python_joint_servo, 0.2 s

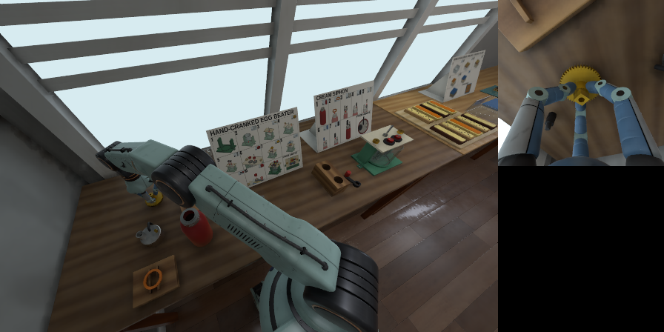R joints -36 62 48 -3 67 -88, 547 406 30, 0 0 -100, -58 81 0, 17, tips 0 -17 146, 15 8 146, -14 7 146. Torso joints 318. Base. Head -25 50. Camera 38 177 666, 58 -27 -76, -42 -91 0
arm.servo_j([-0.634, 1.091, 0.829, -0.047, 1.167, -1.542])
arm.gripper.move(0.017)
arm.move_thumb(0.000, -0.017, 0.146)
arm.move_index(0.015, 0.008, 0.146)
arm.move_middle(-0.014, 0.007, 0.146)
torso.move(0.318)
base.move(0.000, 0.000, 0.000)
head.move(-0.437, 0.871)

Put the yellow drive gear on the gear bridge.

arm.servo_j([-0.634, 1.035, 0.873, -0.056, 1.174, -1.530])
arm.gripper.move(0.002)
arm.move_thumb(0.000, -0.004, 0.139)
arm.move_index(-0.005, -0.003, 0.135)
arm.move_middle(0.005, -0.002, 0.135)
head.move(-0.435, 0.872)
